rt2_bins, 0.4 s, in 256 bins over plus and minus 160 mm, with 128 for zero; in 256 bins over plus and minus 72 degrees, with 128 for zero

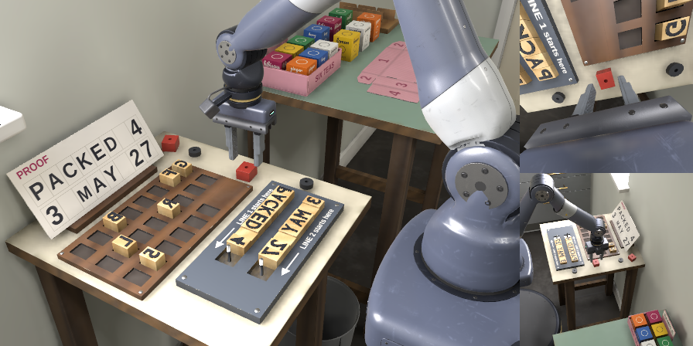R 501 -75 48, 0 0 -100, 100 7 0, 44. Base. Camera 37 655 607, 42 -71 -57, -86 -50 -1

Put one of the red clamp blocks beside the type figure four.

0 127 128 109 128 128 128 153 128 128 128
